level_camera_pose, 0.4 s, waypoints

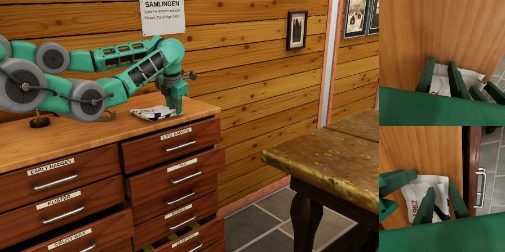R -70 343 1117, 0 94 34, 65 26 -71, 32. L -90 357 1215, 12 99 7, 47 0 -88, 29. Base. Camera 1309, -2 34 94, 100 5 0
R482586529500594534565526429032 L478589554512599507547500412029 B500500500

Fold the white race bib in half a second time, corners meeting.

R482587530500594535565526429000 L477589554512599507547500412030
